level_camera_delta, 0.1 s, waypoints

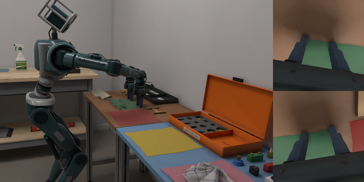R 36 513 1796, 0 100 0, 37 0 -93, 44. L -32 513 1967, 1 100 0, 37 0 -93, 44. Base. Camera 526, 1 23 97, 100 -3 0

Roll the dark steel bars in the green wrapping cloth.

R500506500500501500497 L500506500500499500496 B500500500
